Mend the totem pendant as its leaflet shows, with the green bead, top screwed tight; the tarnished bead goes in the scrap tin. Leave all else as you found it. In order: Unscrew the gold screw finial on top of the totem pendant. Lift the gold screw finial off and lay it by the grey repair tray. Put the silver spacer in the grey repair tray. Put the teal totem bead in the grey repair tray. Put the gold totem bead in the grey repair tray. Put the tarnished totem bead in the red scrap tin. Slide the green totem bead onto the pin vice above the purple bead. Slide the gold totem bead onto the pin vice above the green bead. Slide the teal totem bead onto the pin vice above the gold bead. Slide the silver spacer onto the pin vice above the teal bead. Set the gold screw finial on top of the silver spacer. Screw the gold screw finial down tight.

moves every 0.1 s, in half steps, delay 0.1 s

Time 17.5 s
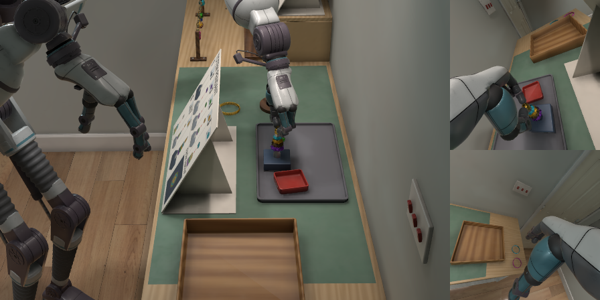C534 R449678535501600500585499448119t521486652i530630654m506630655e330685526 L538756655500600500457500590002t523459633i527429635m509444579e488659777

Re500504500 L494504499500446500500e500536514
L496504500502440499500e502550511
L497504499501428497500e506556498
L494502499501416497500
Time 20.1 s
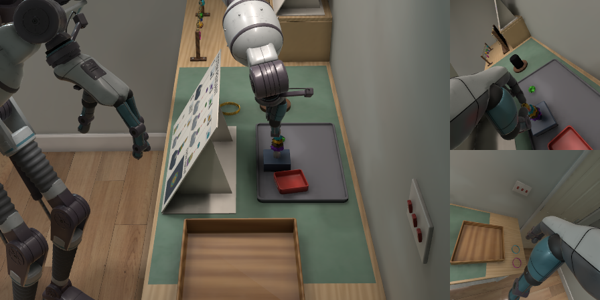C534 R449678535501600500585499448119t521486652i530630654m506630655e330685526 L535756655500600500496500400002t523458633i527428635m509444579e496665727

L503504501500508500500
L503504501500528500500t501502500i500498500
L503502501500552500500i500498500
L502500503500584500500t500504500i499496500e499468546
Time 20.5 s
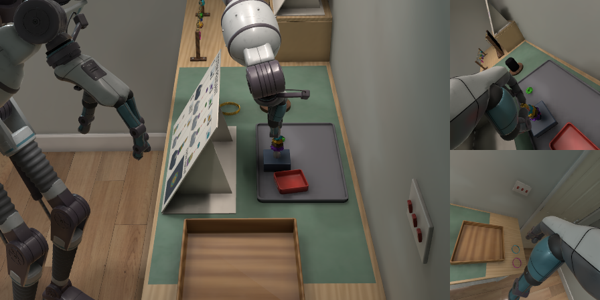C534 R449679535501600500585499448119t521486652i530630654m506630655e330685526 L535756655500600500476500403005t523460633i527426635m509444579e496663730

L503498505500608500500t500504500
L502498503500620500500t500503500e494462590
L502500503499624498500t501500500i500499500m500501505
L506498501497624499500m500500507e487480620
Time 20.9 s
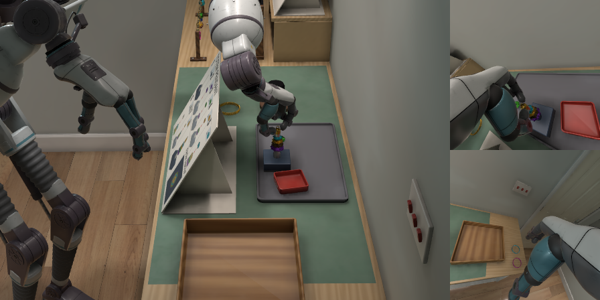C534 R449678535501600500585499448119t521486652i530630654m506630655e330685526 L536756655499600501420500441009t523463633i526423635m509444579e495658741

L504502502497624499500t501498500m500500507e481492625
L504500500497618499500m500500507
L502498499496612500500m500501506e476506603
L502498499496600500500m500501505
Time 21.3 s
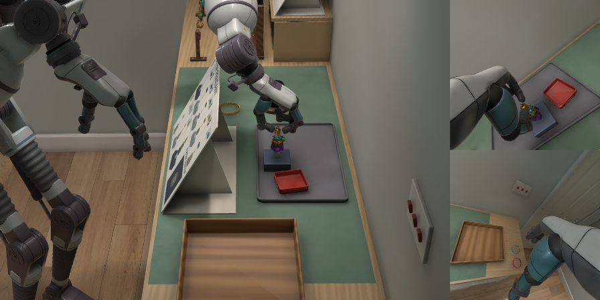C534 R449678535501600500585499448119t521486652i530630654m506630655e330685526 L537757655500600502405499531007t524461633i526422635m509445590e491655768

L503498498496588500500e482488552
L503502498497574502500e487476525
L503498498497562502500m500500501
L503498498497554502500
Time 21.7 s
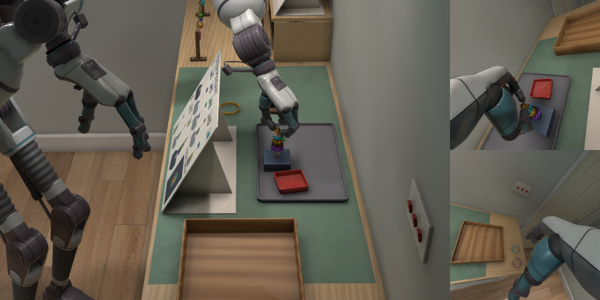C534 R449678535501600500585499448119t521486652i530630654m506630655e330685526 L537756655501600502435499576007t524461633i526422635m509446592e488652774

L503500498497550502500e500522514
L504498500497546502500
L503500501498546501500
L502500499498550501500
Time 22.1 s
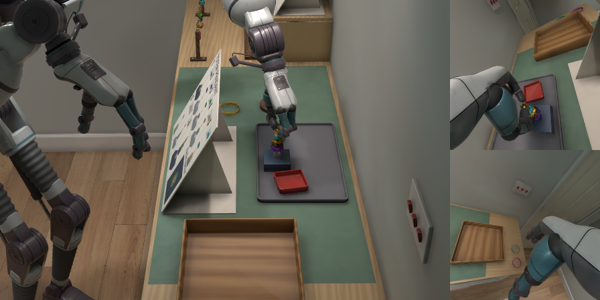C534 R449678535501600500585499448119t521486652i530630654m506630655e330685526 L537756655501600500461500592007t524461633i526422635m509446593e488655776

L501500497499552503500
L501500497499558503500
L501500497501564502500
L501502497501574502500e516550459
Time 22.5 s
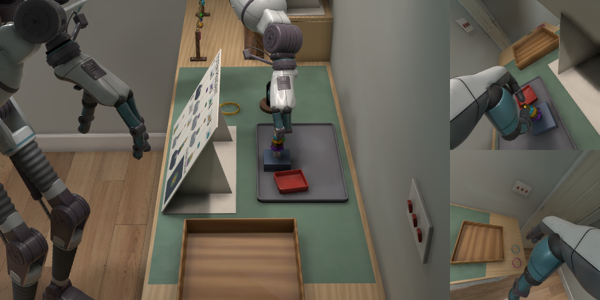C534 R449678535501600500585499448119t521486652i530630654m506630655e330685526 L537756654501600501505499600007t524461633i526422635m509446593e490669775

L500500496501586502500
L497500495501596502500e524540415
L497500495502608503500e524526387
L495500496504618502500
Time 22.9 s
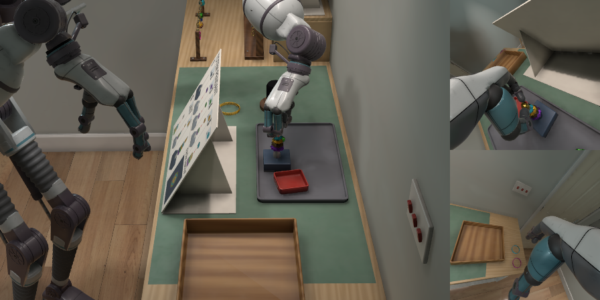C534 R449679535501600500585499448119t521486652i530630654m506630655e330685526 L537756654502600499558500582007t524461633i526422635m509446593e493676766

L495498496504624502500e516510356
L493502497506624501500
L494500499506624501500e502494370
L496498500506624498500
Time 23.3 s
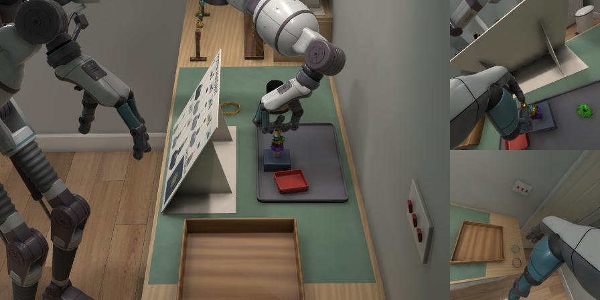C534 R449679535501600500585499448119t521486652i530630654m506630655e330685526 L536757653500600497600500497007t524461633i526422635m509446593e497679735

L495496503506624498500e495478415
L495498503506616498500
L497498502506592498500e495472467
L499500503505562497500
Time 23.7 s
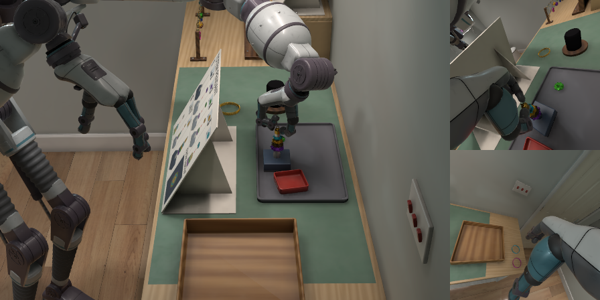C534 R449678535501600500585499448119t521486652i530630654m506630655e330685526 L535756654499600498573499431007t524461633i526422635m509446593e496676724

L501496502505532497500
hold
L500500500
hold
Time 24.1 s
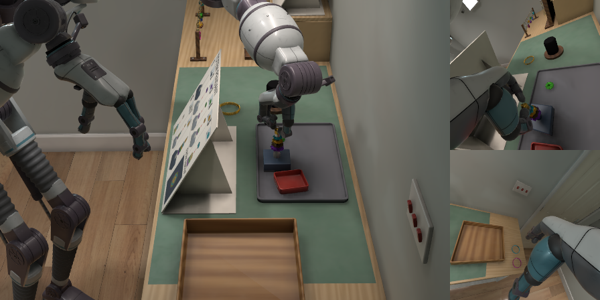C534 R449678535501600500585499448119t521486652i530630654m506630655e330685526 L535756654500600500557500418007t524461633i526422635m509446593e496673722

Lt500498500i500503500
L500500500500498500500t500496500i501505500
L500500500500496500500t500496500
L500500500500496500500t500496500i501505500
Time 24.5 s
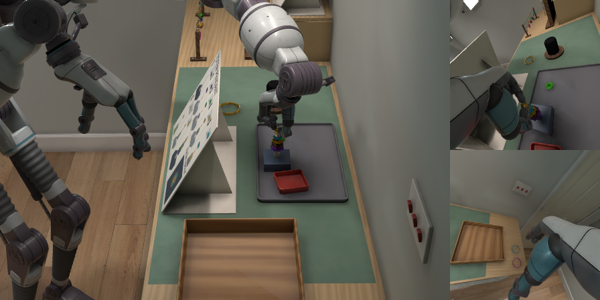C534 R449678535501600500585499448119t521486652i530630654m506630655e330685526 L535756654500600500558500419003t524459633i527426636m509446593e496673722

L499500498500496500500t500501499i500501499
L499500498500496500500t500498498i500503498m500500498
L500502500500496500500m500500496
L500500500500496500500t500497499i500503499
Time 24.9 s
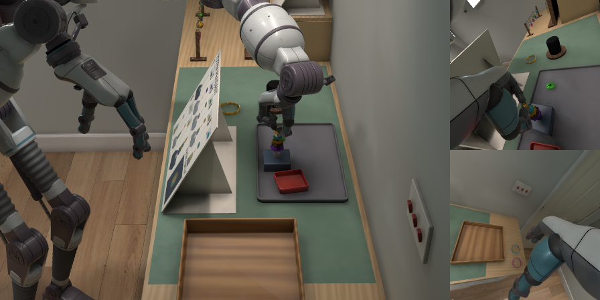C534 R449678535501600500585499448119t521486652i530630654m506630655e330685526 L535756654500600501560500420002t524458632i527427635m509445592e496674722

L502500499500488500500m500500496
L502500499500466500500m500500496
L502502496497438499500i501503499e503514508
L502502496497408499500
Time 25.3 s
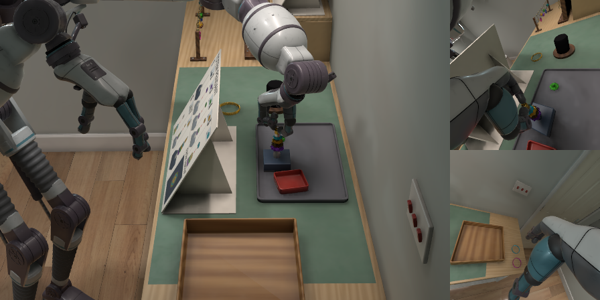C534 R449678535501600500585499448119t521486652i530630654m506630655e330685526 L535756654500600501573500432001t524458632i527427635m509445586e496675722

L505502497498388501500t501497500e504518547
L506504498498378501500
L506502498498376501500t501497499i500504499m500500499e503512600
L506502501496376500500t501496499m500500498e500502621
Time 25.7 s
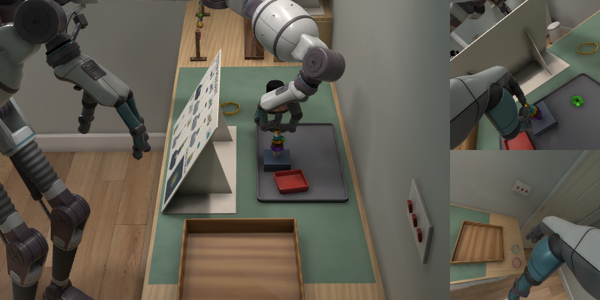C534 R449679535501600500585499448119t521486652i530630654m506630655e330685526 L536756653501600502599499514001t524458633i527428635m509445585e497678736

L504502502496378500500t501495498m500500497
L505502504496380500500i501505498m500499497e483490640
L504502502496384500500
L502502503494394499500t502493498m500499497e476474613
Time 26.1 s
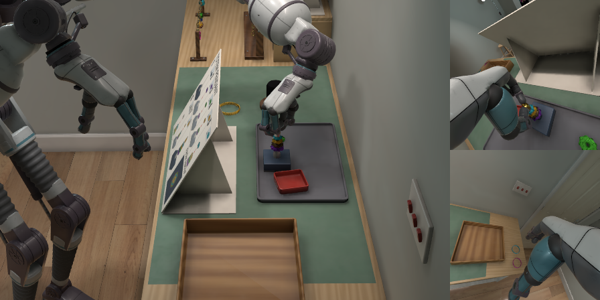C534 R449679535501600500585499448119t521486652i530630654m506630655e330685526 L537756653500600503555498584002t524458633i527429635m509445582e494676761

L500502504494404499500
L499502503494416499500e478458569
L498504501496426498500
L497504502496436498500
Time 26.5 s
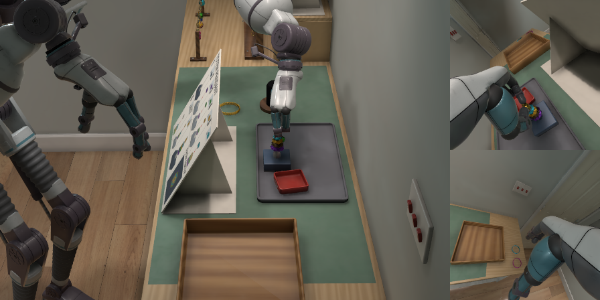C534 R449678535501600500585499448119t521486652i530630654m506630655e330685526 L538756654500600501496499600002t524458633i527429635m509444580e490667775

L496504500497444499500e490444511
L496504500497448499500
L494504499499450498500e495468503
L496504498501452497500e498506511
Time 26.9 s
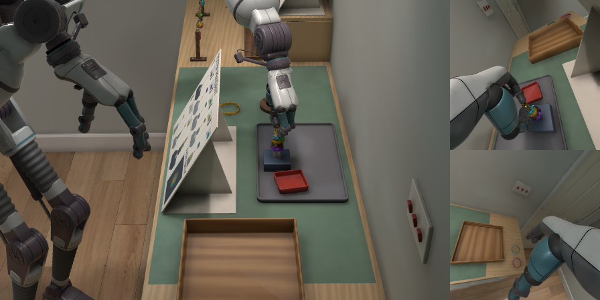C534 R449678535501600500585499448119t521486652i530630654m506630655e330685526 L538756655499600500459500591002t523458633i527429635m509444579e488658777

Re500504500 L497504499502450499500e500536514
L496504500502442499500e500538512
L497504499501432497500e503544505
L497504499501420497500
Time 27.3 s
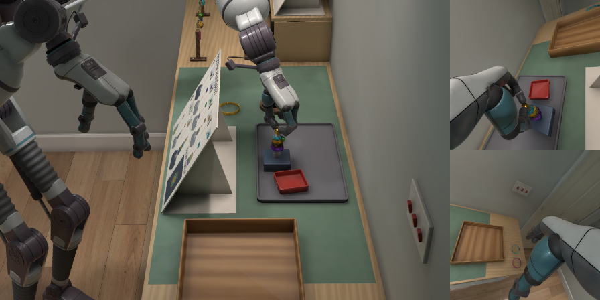C534 R449678535501600500585499448119t521486652i530630654m506630655e330685526 L537756655499600500426499567002t523458633i527428635m509444579e488665779

L496504500501410497500
L496502498501400497500
L496504498502390499500e528506403
L496504498503382498500
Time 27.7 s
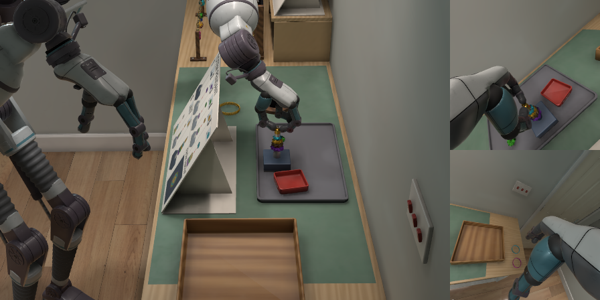C534 R449678535501600500585499448119t521486652i530630654m506630655e330685526 L537756656499600498401499514001t524458633i527428635m509444579e491669773

L495504496504378500500e526500371
L497504495504378500500e520500365
L498502494506378501500
L497504495506376501500e507502374
